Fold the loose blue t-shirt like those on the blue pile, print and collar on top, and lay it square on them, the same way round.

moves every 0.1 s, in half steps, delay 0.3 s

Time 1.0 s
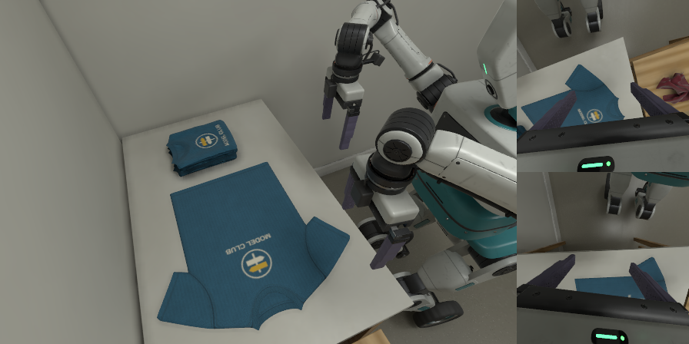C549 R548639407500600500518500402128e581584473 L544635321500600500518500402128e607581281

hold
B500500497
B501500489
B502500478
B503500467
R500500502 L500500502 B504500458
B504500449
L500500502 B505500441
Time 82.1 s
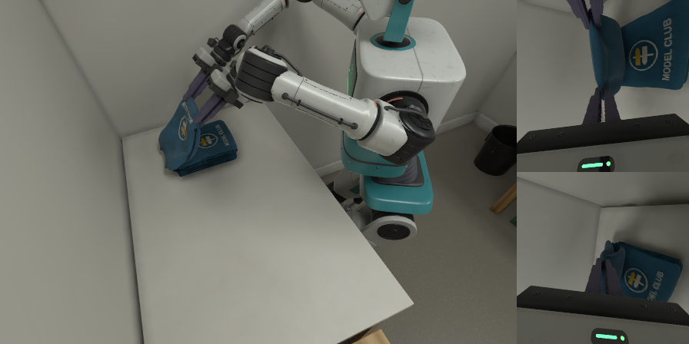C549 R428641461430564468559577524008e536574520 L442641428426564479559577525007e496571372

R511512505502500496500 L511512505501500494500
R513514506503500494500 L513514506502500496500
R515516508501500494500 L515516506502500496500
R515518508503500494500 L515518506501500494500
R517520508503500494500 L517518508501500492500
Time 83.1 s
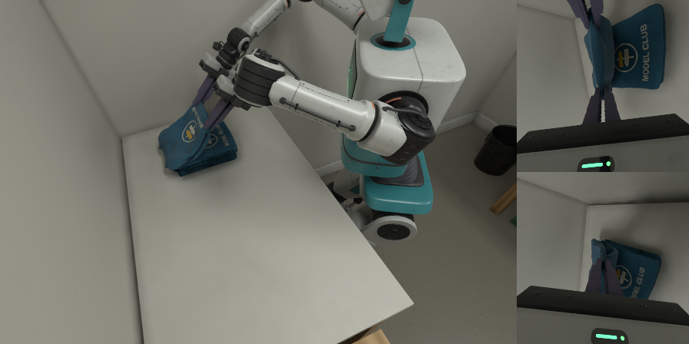C549 R435649464436571471566570527008e537574521 L449649430433571481566570527007e495574372

R521524508505500494500 L521524508503500492500
R521526508505500494500 L519524508503500492500
R519524508503500492500 L519524508503500492500
R519524508503502492500 L519524508503500492500
R519524508503500492500 L519524508503500492500
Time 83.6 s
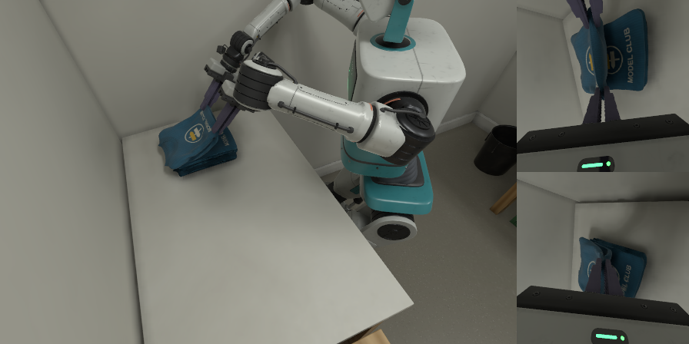C549 R441656466441576473570565530008e538577524 L454655433438576483571564529007e494577374

R519524508503500492500e503516510 L519524508503500492500
R517524508503500494500e503522512 L519524508501500494500
R517522506503500494500e503514508 L519522506501500494500
R517520506503500494500 L517520506503500494500
R515518506503500494500 L515518506503500494500
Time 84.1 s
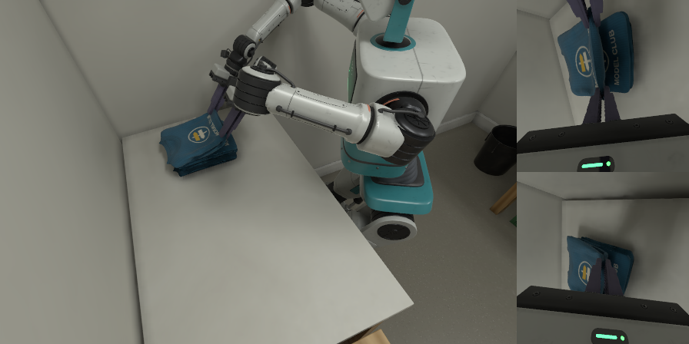C549 R446662469446581475575559531008e539579525 L460662435443581485575559531007e493581375

R513518508503502494500 L513518506503500494500
R511516505 L511516505503500494500
R512514503502500496500 L510514503
R510512503 L508512503500500496500
R508510503 L508510503
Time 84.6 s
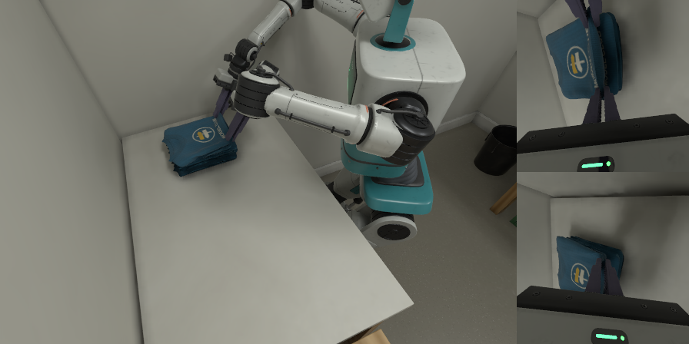C549 R450668470450584478578555532008e539581527 L464668437447584486578555532007e493584376

R504506502500500498500
L502502500
hold
hold
hold
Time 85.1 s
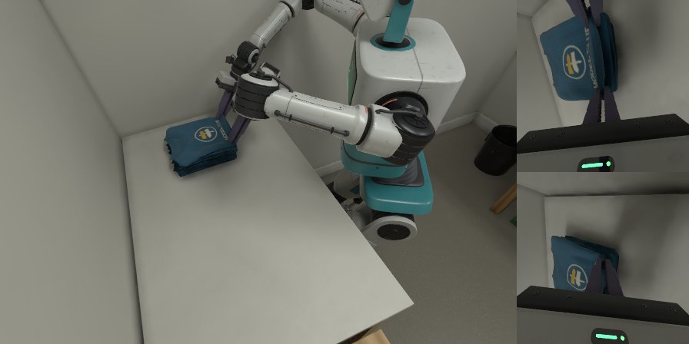C549 R452670471452585478579553532008e539582527 L466670437449585486579553532007e493586377

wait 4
R502502500500500500507 L502500502500500500510
R506502501500500500514 L504502504500500500514
R508502503 L506502505
R506502503500500500519 L506502503500500498520
R504500502 L506500503
R506498503500500498503 L506498503502500498503
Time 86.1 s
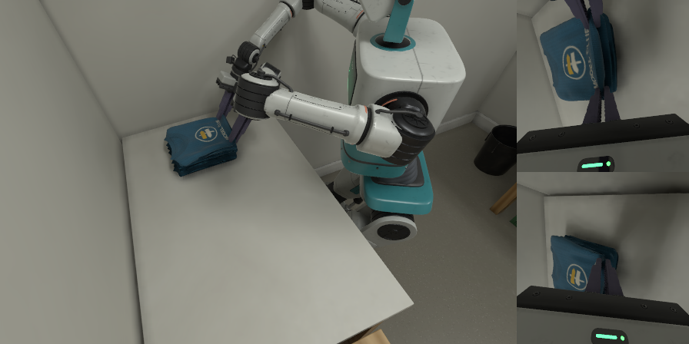C549 R453670471452585478578553532012e539582527 L466670438448584486578553532009e493586377

R508494503502500496500 L508496503502500496500
R508492501503500494503 L508492503503500494503
R508488501503500492500 L508488503503500492500
R507484505503500492504 L510482503503500492504
R509478505505500491500 L510478503505500491500
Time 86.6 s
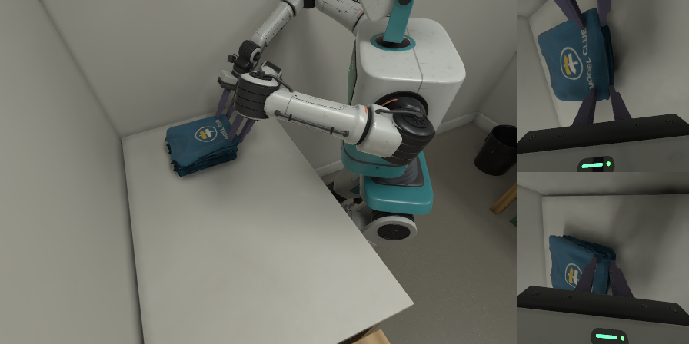C549 R455670472453586479579551533033e540581528 L468670439451586487580551533033e493586377

R511472505505500489504 L512474503505500489504
R510466503506500487500 L510468503504500486500
R508464503506500487505 L508462503506500487505
R506462503506500487500 L506460503506500487500
R506458501505500489508 L506460503505500489507
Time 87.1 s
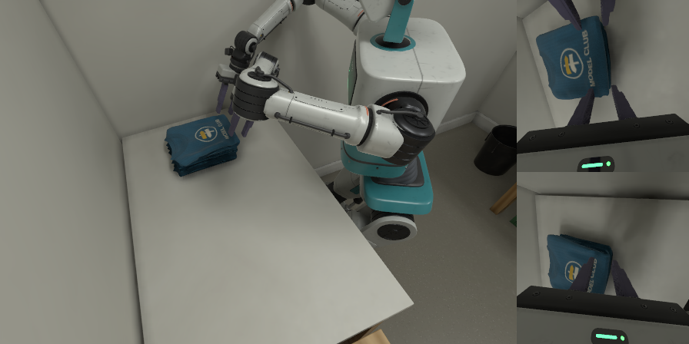C549 R457664473462591483584542535041e540578527 L471664439459591491584542534041e493584374

R506458503505500489500 L506458503505500489500
R504458502505500489507 L504458500503500488508
R504462500503500488500 L502460500503500488500
R502466500503500490508 L502466502503500490508
R502472500503500492500 L502474500503500494500
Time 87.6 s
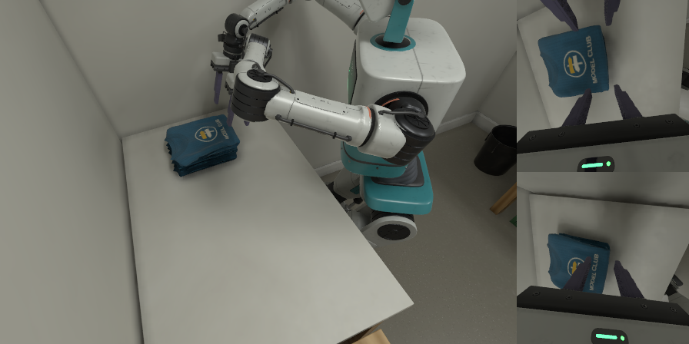C549 R459652474473595487588530536061e539573523 L473652440470595496588529536061e493580369

R500480500 L500482500502500496500
R500490500500500498500 L500488500
L500496500
hold
hold
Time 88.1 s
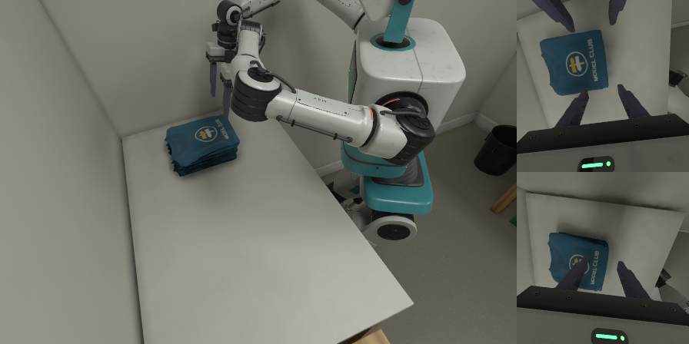C549 R460644474480597489590523537069e537570519 L473645440477597498590522537069e493578366

hold
R504498496502498500507 L505500489500502498507
R511496493502498498515 L511498475498502498515
R515492490502498496500 L516496464498504498500e500490464
R517490488502496496522 L519494458500504498522e501488456
R522488486502496496500 L522494452500504498500
R526488485502496496507 L524494446498506496512
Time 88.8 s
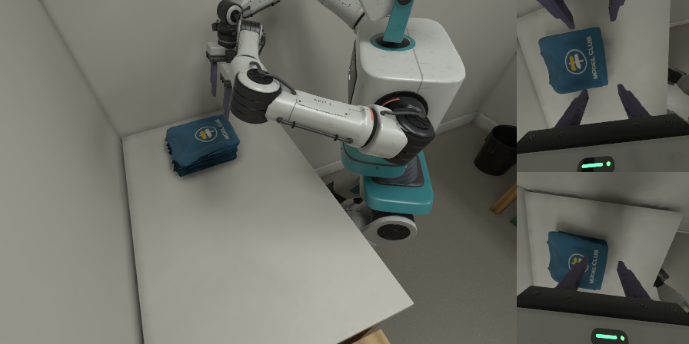C549 R461644473481598490590522538069e537569519 L474644438478597498591522536069e493577364

R526488483502494496500e507482495 L527492441498506496500
R528486483502494496508 L529492437498506496508
R530484481503494494500 L532492433498506496500
R532486482503494494507 L532492429496508496507
R531486479505494494500 L532492427497508494500
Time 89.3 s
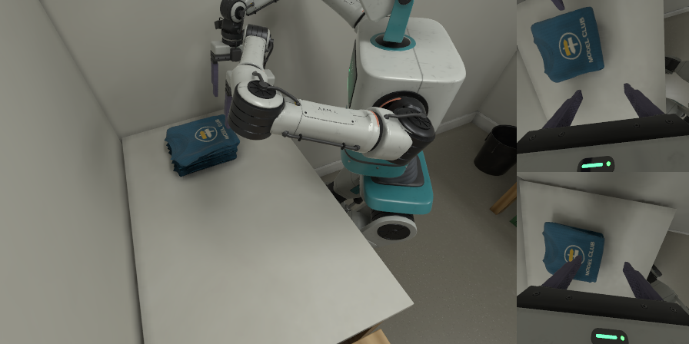C549 R467641469484598492589518542098e538566518 L481642424480598499593520531098e493575349

R533484480505494494508 L534492427499506494508
R533484480503494494500 L532490427498506496500
R535484480503494494507 L532490427496508496507
R533484480505494494500 L532492427497508494500
R531486479505492494500 L532492429499508494500
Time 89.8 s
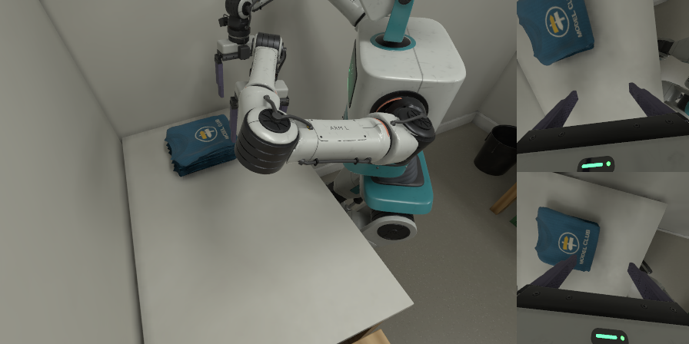C549 R476637464489599495587512548121e540562516 L490640404483599500596516524121e498576329

R530486481503494494500 L532492431498506496500e543510437
R530486483503494494500 L530492435496506496500e545508443
R526486483503494494500 L527494441496506496500
R524488485503496494500 L524494444498506496500
R522490486502496496500 L522494450498504496500
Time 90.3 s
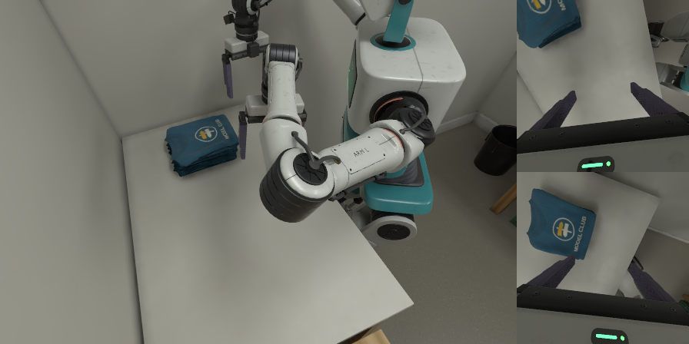C549 R485632458495600497584506554128e540558513 L499638384487599500598513517128e508579309

R519490488502496496500 L521494456498504496500
R517492490 L516494464498504498500
R513494491500498498500 L513496471498502498500
L508500483
hold
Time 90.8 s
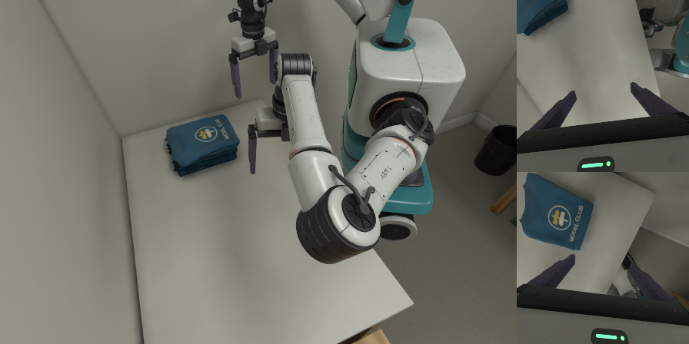C549 R491629454499600500582501558128e541556511 L505636369491600499599509512128e520584296

R500500500
hold
hold
hold
hold
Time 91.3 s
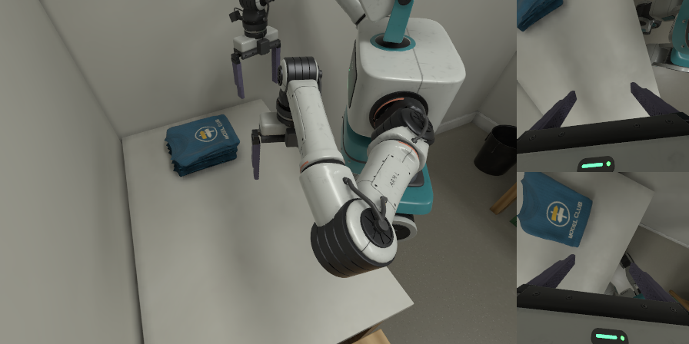C549 R493628453500600500581500558128e541555510 L507635365491600499599509511128e524586293

hold
hold
hold
hold
hold
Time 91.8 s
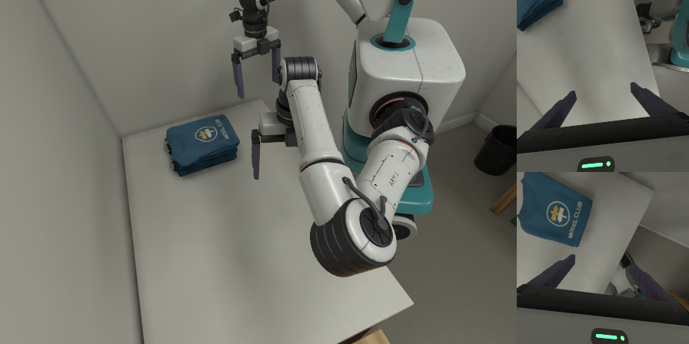C549 R493628453500600500581500558128e541555510 L507635365492600499599509511128e524586293

hold
hold
hold
hold
hold
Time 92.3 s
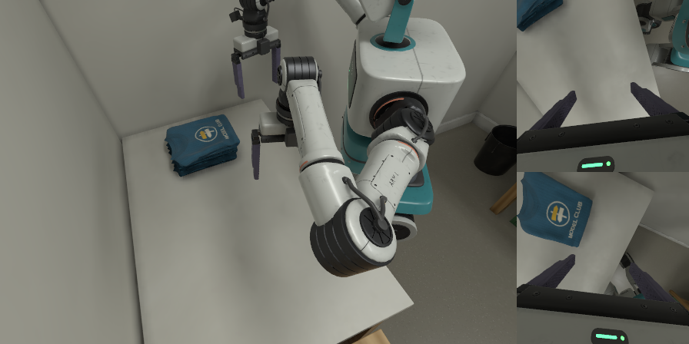C549 R493628453500600500581500558128e541555510 L507635365492600499599509511128e524586293

done
